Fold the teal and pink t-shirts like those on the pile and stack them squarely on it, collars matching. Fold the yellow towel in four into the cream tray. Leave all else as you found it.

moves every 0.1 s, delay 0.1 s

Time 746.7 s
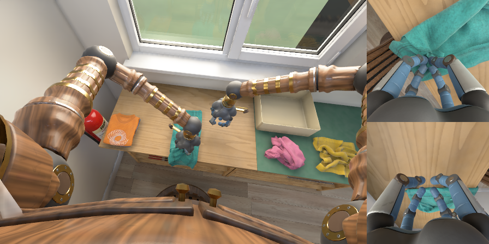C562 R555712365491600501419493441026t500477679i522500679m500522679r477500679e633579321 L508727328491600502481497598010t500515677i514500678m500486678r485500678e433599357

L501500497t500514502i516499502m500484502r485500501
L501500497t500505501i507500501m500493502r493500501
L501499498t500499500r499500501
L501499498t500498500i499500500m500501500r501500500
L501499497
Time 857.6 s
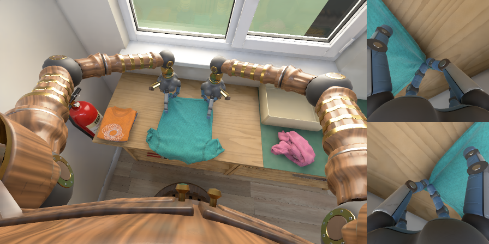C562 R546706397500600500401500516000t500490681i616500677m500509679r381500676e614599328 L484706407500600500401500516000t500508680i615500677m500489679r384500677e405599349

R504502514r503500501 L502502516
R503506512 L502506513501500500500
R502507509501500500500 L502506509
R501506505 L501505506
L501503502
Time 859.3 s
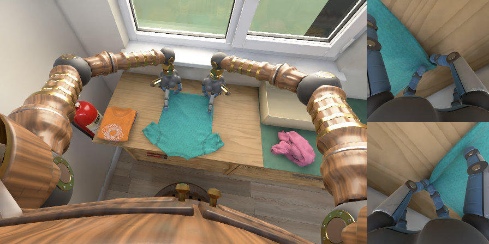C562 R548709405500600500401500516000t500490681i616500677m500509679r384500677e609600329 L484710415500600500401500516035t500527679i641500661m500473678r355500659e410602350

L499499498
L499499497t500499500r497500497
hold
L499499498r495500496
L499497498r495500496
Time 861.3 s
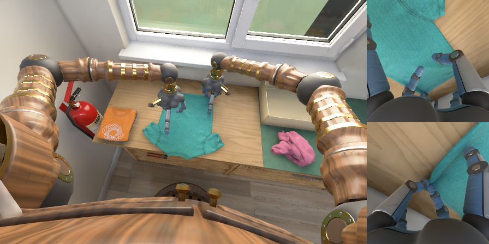C562 R548709405500600500401500516000t500490681i616500677m500509679r384500677e609601329 L490694369500600501401500516037t500528679i646500657m500472679r355500659e392597343

L522499457e515511504
L525500458499500500500e521512506
L527500461
L530499465
L532500470
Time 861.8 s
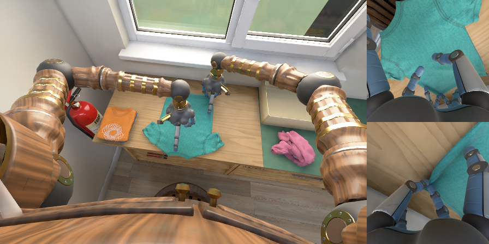C562 R548709405500600500401500516000t500490681i616500677m500509679r384500677e609601329 L504694345500600501401500516037t500528679i646500657m500472679r355500659e404605346

L534500478
L535500484
L538502488
L540503489e542508507
L542505489e544507506
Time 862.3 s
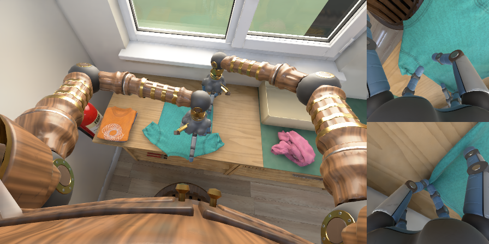C562 R547709405500600500401500516000t500490681i616500677m500509679r384500677e609601329 L524695335499600500401499516037t500528679i646500657m500472679r355500659e425611350

L543506490e544508503
L543508490e543509500
L541509491e541508498
L536510494
L531511496
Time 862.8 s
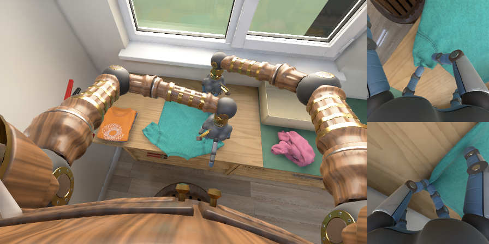C562 R547709405500600500401500516000t500490681i616500677m500509679r384500677e609601329 L547699330499600500401499516037t500528679i646500657m500472679r355500659e448615350

L524511498
L517509500
L508505500
hold
hold
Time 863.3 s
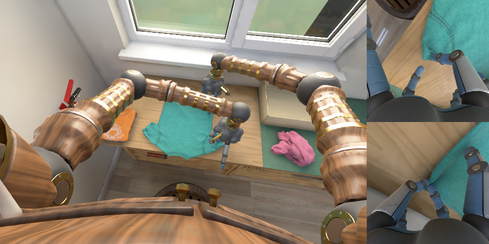C562 R547709405500600500401500516000t500490681i616500677m500509679r384500677e608601329 L557704329499600500401499516037t500528679i646500657m500472679r355500659e456618348

hold
hold
hold
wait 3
L498502500
L498505500
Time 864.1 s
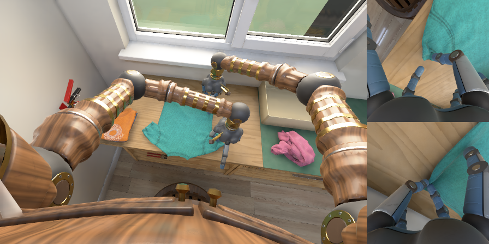C562 R547709405500600500401500516000t500490681i616500677m500509679r384500677e609601329 L557704330500600500401500516037t500528679i646500657m500472679r355500659e456618348

L498509500
L498511500
L499513500
L499513499e502503498
L499510498
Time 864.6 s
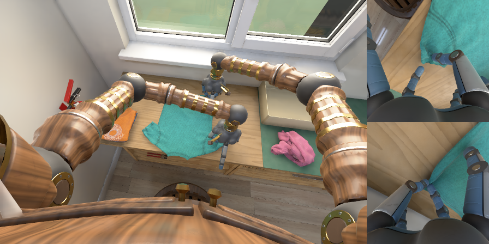C562 R547709405500600500401500516000t500490681i616500677m500509679r384500677e609601329 L556710330500600500401500516037t500528679i646500657m500472679r355500659e456620347

L499506499
L499503500
hold
hold
L499502499t500496501m500506500r499500499
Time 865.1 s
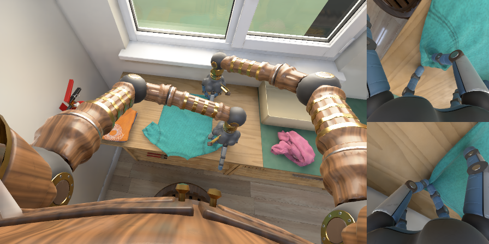C562 R547709405500600500401500516000t500490681i616500677m500509679r384500677e609601329 L556713330500600500401500516036t500527678i646500657m500472679r355500659e456621347

L498502500
L497502500t500496501m500506500
L496503499t500496500m500506499r498500498
L496503499t500496501m500506500
L497502499t500496501m500505500
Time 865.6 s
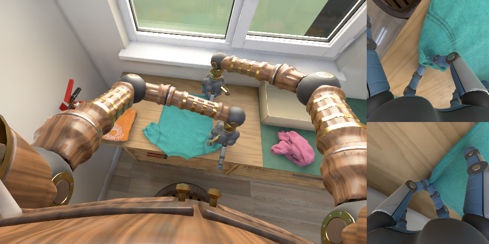C562 R547709405500600500401500516000t500490681i616500677m500509679r384500677e609601329 L555713330499600500401499516018t500518678i646500657m500481679r357500660e455621347

L498502499t500502501m500505500
L498503499m500506500
L497502499m500505500
L496502499m500505500
L496502500m500505500
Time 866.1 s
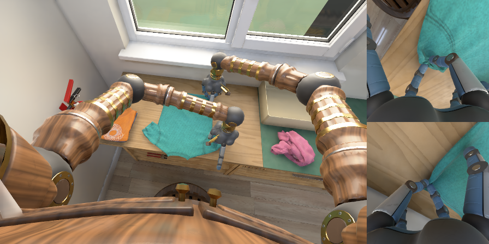C562 R547709405500600500401500516000t500490681i616500677m500509679r384500677e609601329 L554713330500600500401500516010t500518678i646500657m500488679r357500660e454621347

L495502500m500505500
Lm500506501
Lm500506502
L497503499t500501500m500506500
Lt500490495i498500502m500514489r499500499
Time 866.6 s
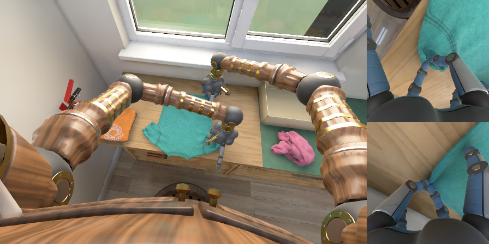C562 R547709405500600500401500516000t500490681i616500677m500509679r384500677e609601329 L554712331501600500401500516005t500520679i646500657m500495681r357500660e453621347

Lt500480489i495500504m500527478r503500502
Lt500474484i492500506m500534469r506500505
Li492500506m500535471r507500506
Lt500477485i492500506r505500504
Li492500505r505500503
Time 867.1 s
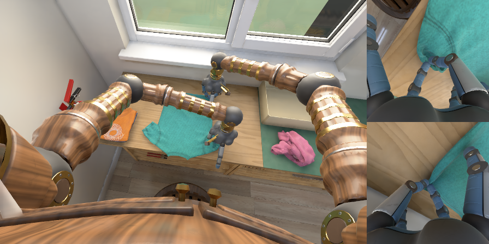C562 R547709405500600500401500516000t500490681i616500677m500509679r384500677e609601329 L553713331500600500401500516000t500516677i637500664m500497679r365500667e453621347

Li492500505r504500503
R499499499 L498501499i492500505
R498497499500500498500 L497497499500500499500r499500499
R497495499499500497500 L494491500500500497500i494500504
R495493499499500495500 L490483500499500495500i494500504
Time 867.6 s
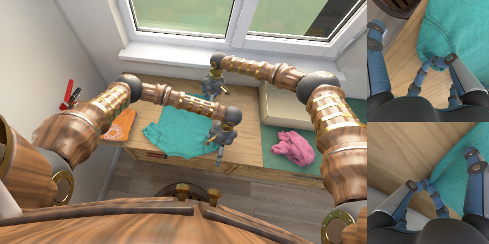C562 R547708405502600500401502516000t500490681i616500677m500509679r384500677e608600329 L553712331501600500401501516000t500516677i626500671m500497679r372500672e452621347

R494492499499500494500 L487478500499500494500i494500504
R492492499499500493500 L485476501499500494500i493500504e471492504
R493492499499500493500 L483477502499500494500i494500503r496500497e469491504
R492492500499500493500 L481479502499500494500
R492492500499500493500 L480481502498500494500
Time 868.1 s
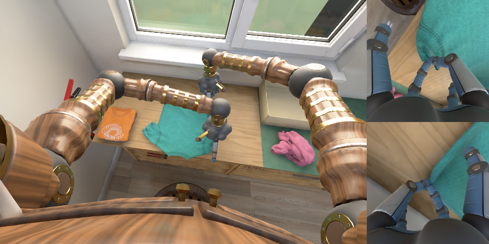C562 R544704405514599498402515516000t500490681i616500677m500509679r384500677e599596335 L545699332514599499402514516000t500516677i617500677m500496679r377500675e433617348

R491493500499500493500e475493509 L479482503498500494500
R490495500499500493500 L477484503499500494500
R490495499499500493500 L476487502499500494500
R490496499499500494500 L475489502499500495500
R490497500499500494500 L475491503499500495500
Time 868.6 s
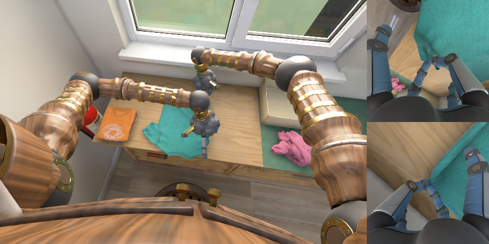C562 R540702405526597496405526515000t500490681i616500677m500509679r384500677e590593338 L534691333524597497404525515000t500516677i616500677m500496679r377500675e416616345

R490498499499500493500 L475494503499500494500
R489499499499499493500 L475497503498500494500
R489500499500499493500 L474500503498500494500e462495481
R490501499500500493500 L475502503499500494500
R491502500499500493500 L476505503499500494500
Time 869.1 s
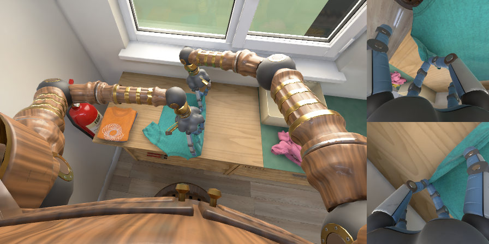C562 R534702406539592494409540514000t500490681i616500677m500509679r384500677e573594340 L519689336537593495408537515000t500515677i616500677m500496679r377500675e390614333

R492503500499500494500 L477507502499500494500
R492503499500500494500 L478509503499500494500
R493504499500500493500 L479512502499500494500
R493505499499500493500 L480515502499500494500
R493506499499500493500 L482516502499500494500
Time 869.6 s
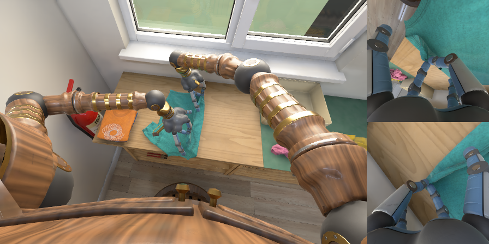C562 R530704406550586492415551513000t500490681i616500677m500509679r384500677e555598339 L507695338548588493413548514000t500515677i616500677m500496679r377500675e374614319

R493506499500500494500 L484517502499500494500
R494508499500499494500 L486519501499500495500
R497506498500499494500 L488519501499500495500
R499503496500500495500 L492516500499500495500
L495512499500500497500
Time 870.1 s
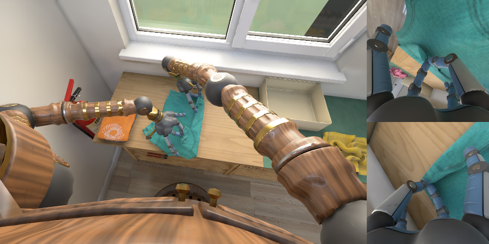C562 R528708407559581490420559512000t500490681i616500677m500509679r384500677e536604332 L500705339556582491419557513000t500515677i616500677m500496679r377500675e368615310

L498506500
R503498496501499499500 L501501499500500500500
R503498496
hold
hold
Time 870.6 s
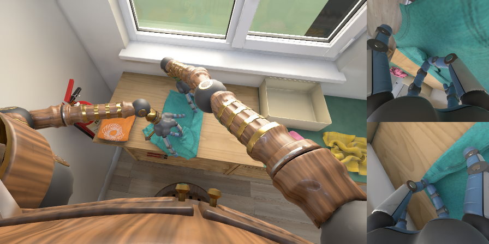C562 R527708407560579491422561512000t500490681i616500677m500509679r384500677e527607328 L499707339558581491420558513000t500515677i616500677m500496679r377500675e367616308

hold
hold
R503498496500500501500
L502499498
R502497495
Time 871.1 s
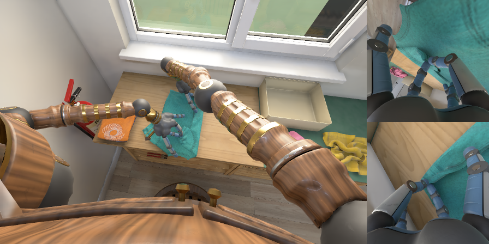C562 R528708407560580491421560512000t500490681i616500677m500509679r384500677e528607328 L499707339558581491420558513000t500515677i616500677m500496679r377500675e367617308

hold
hold
hold
R501498496500500502500 L496500499
R501498495501500505500 L492500500
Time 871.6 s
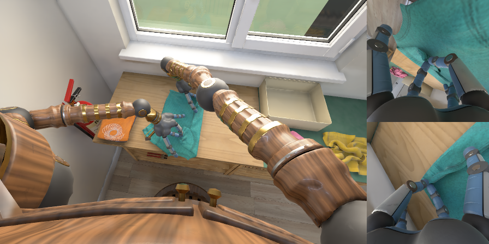C562 R527708407559580491421560512000t500490681i616500677m500509679r384500677e531606330 L499707339558581491420558513000t500515677i616500677m500496679r377500675e367616308

R502497495501500506500 L491499501
R503497496501500506500 L492499501
R501498496 L495499500
L498499499
R500499497499501501500
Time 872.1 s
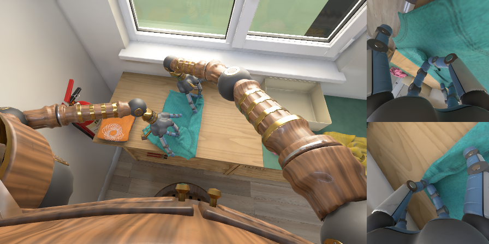C562 R527708406553584492417554513000t500490681i616500677m500509679r384500677e546602336 L495707339558581491420558513000t500515677i616500677m500496679r377500675e364614306

hold
hold
hold
hold
R502497498
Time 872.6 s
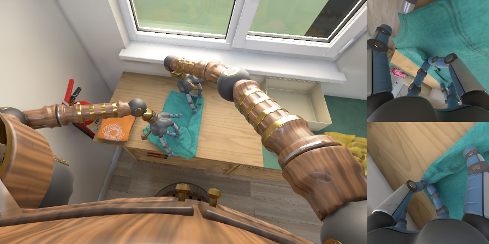C562 R527708406553585491416553513000t500490681i616500677m500509679r384500677e546602336 L495707339558581491420558513000t500515677i616500677m500496679r377500675e365614306

R502497497 L501500499
hold
L502499499
hold
hold
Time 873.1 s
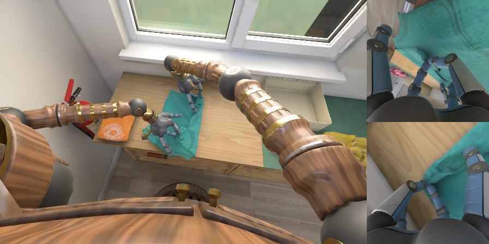C562 R527707406553585491416553513000t500490681i616500677m500509679r384500677e547602336 L495707340558581491420558513000t500515677i616500677m500496679r377500675e365614307

R502498498 Lm500535471
Rt500522484i506500497m500472478r493500497 Lt500484490i506500497m500525479r491500495
R503497497t500500495i517500491m500495492r480500489 Lt500497497i517500491m500501494r482500488
Rt500486499i524500485m500513499r481500489 Lt500508501i527500482m500483499r477500483
R503498498t500483500i521500486m500517501r484500489 L502499499t500511503i523500484m500480501r484500487
R503498498t500486501i514500489m500518504r486500489 Lt500511504m500480503r491500492
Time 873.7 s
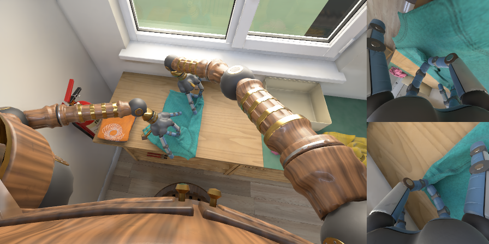C562 R528707405553585491416553513011t500482679i635500666m500513676r366500667e549601337 L495707340558581491420558513011t500519677i637500665m500488676r361500663e365615307

R503497498t500496500m500508502 L501499498t500504502m500491502
R503497498 L501499498r495500496
Rt500502500m500499500
R502498498i501500499 L502498499t500499499m500501500r496500496
R502498498
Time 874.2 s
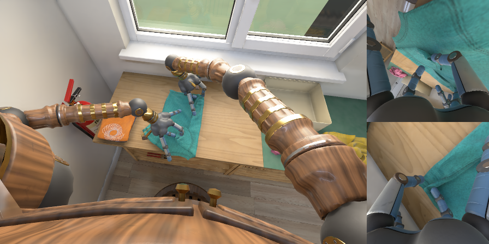C562 R529706405553585491416553513031t500475679i645500658m500525679r355500658e550601337 L496707339558581491420558513031t500525680i646500657m500475679r355500658e365615307

R502498498
R501499499501500503500e504496502 L499500499500500503500
R499499499502500507500 L497499499501500507500
R498499500502500512500 L496498499502500513500
R497501500502500516500 L495499499503500517500
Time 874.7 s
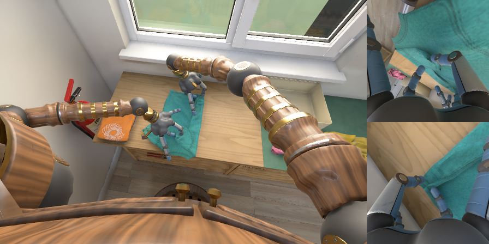C562 R528706406549587493414549514030t500475679i646500657m500525679r355500658e556598339 L495706340554584491417554513030t500525679i646500657m500475679r354500657e366613309

R498502500503500518500 L494500501504500519500
R498502499503500519500 L495500500503500519500
R498503499502500519500 L496502500503500519500
R498504499502500518500e536507492 L496504500503500519500
R497503499503500518500e534508491 L495504500503500519500
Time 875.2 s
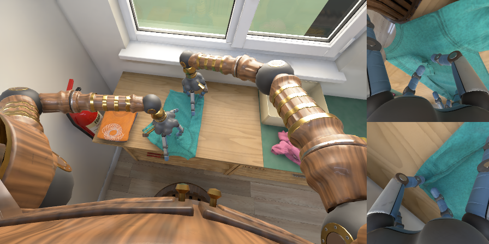C562 R525708406519598497403519515030t500475679i646500657m500525679r355500658e579599338 L490707340523597496404523515030t500525679i646500657m500475679r354500657e376610324

R497502499503500517500 L494504500503500519500
R497501499502500513500 L494503500503500515500
R497500500501500509500 L495501500502500510500
R497499499501500505500 L497500499
L499500498500500502500
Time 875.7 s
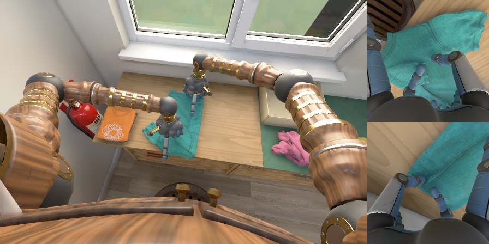C562 R521710407492600501401492515030t500475679i646500657m500525679r355500658e594603333 L485710341494600501401494515030t500525679i646500657m500475679r354500657e390608337

hold
hold
hold
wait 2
R500500500
hold
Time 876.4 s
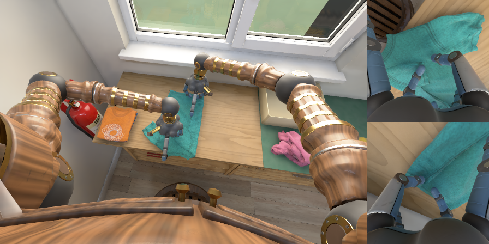C562 R522710407492600502402492515030t500475679i646500657m500525679r355500658e594604333 L485710341493600501401493515030t500525679i646500657m500475679r354500657e391608337

hold
hold
R501491498500500498500 L500492499500500498500t500503500m500497500
R500484499499500497500 L499484499500500497500
R497481499499500496500 L497481500500500496500
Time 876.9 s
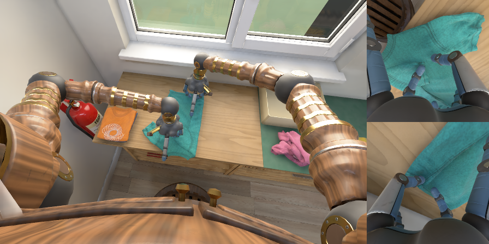C562 R521708407494600501401493515030t500475679i646500657m500525679r355500658e593602334 L485708341495600501401495515033t500526679i646500657m500474679r354500657e388607336

R494484499500500496500 L494482501499500495500
R487488501e483491508 L486485503e480485493
R480492502500500500500 L477489504e479483492
R474495503500500501500 L469493506e475482488
R470496503500500502500 L466495507
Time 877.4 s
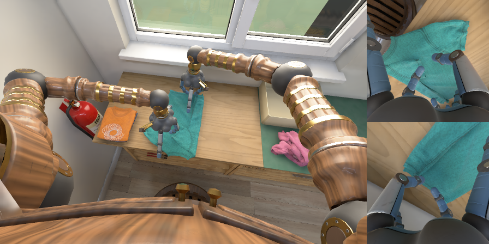C562 R516702408497600501401497515030t500475679i646500657m500525679r355500658e588597337 L479700342500600500401500516036t500527679i646500657m500473679r354500657e380601333

R469497503 L466496507
R470498504501500502500 L469498506
R471501504501500502500 L472502506
R472502505501500502500 L475505505
R473503505e464501500 L477506505
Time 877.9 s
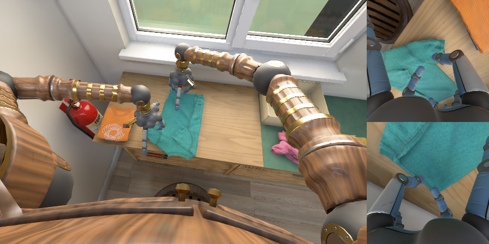C562 R497701411494600501401494515030t500475679i646500657m500525679r355500658e570599339 L460700347500600500401500516036t500528679i646500657m500473679r354500657e365592322

R476504505501500502500e465501500 L480507504
R480503505 L484507502
R486502503 L489506501
R494501501
R500500499 L500500499
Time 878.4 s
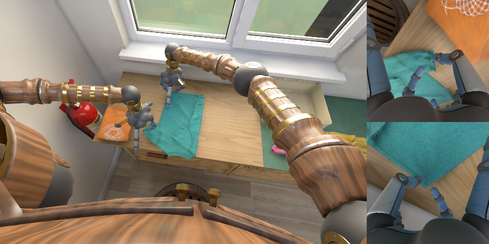C562 R486704414492600501401492515030t500475679i646500657m500525679r355500658e557600338 L451704349500600500401500516036t500528679i646500657m500473679r354500657e361590317

L501499499
hold
hold
hold
L500499499
